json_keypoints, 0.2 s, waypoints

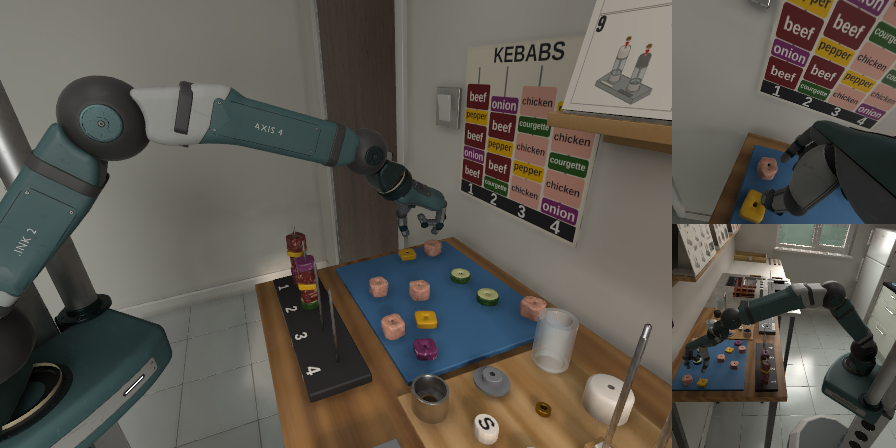R 504 553 77, -15 29 -94, 91 42 -1, 28, tips 15 17 124, 15 76 126, 6 43 74. Base. Camera 654 -104 406, -42 81 -41, 90 43 -9
{"arm": {"points": [521.2, 518.0, 190.9, 481.9, 543.1, 77.7, 525.3, 563.3, 77.3], "thumb": [15.0, 16.9, 124.3], "index": [15.0, 76.3, 125.5], "middle": [6.5, 43.2, 74.1]}, "base": [0.0, 0.0, 0.000]}

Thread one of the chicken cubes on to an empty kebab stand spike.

{"arm": {"points": [535.1, 541.4, 172.5, 496.4, 567.3, 59.3, 540.0, 587.6, 59.3], "thumb": [15.1, 16.0, 124.3], "index": [15.0, 76.0, 125.5], "middle": [6.5, 43.3, 74.2]}}
